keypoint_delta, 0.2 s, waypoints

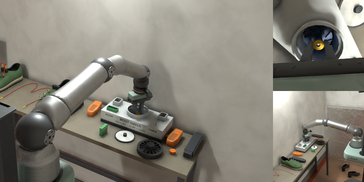R 94 900 1489, 0 100 0, -83 0 -56, 26. Base. Camera 975, 5 46 89, 100 -10 0

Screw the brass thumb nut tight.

R500500499508500511491500491 B500501500
